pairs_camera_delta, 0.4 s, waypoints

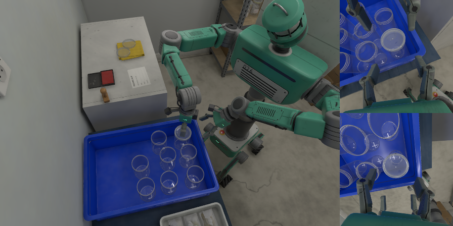R 69 60 981, -3 56 83, 22 -80 55, 87. L 158 70 1005, -67 44 60, -5 -83 56, 83. Base. Camera 1044, 2 -56 -83

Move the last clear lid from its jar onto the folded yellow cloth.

R: position x=-2 y=+3 z=+6 rotation rx=+0.0 ry=-0.4 rz=-0.6 | L: position x=-4 y=+1 z=+3 rotation rx=+0.0 ry=-0.3 rz=-0.4 | base forward=+0 left=+0 turn_left=+0.0
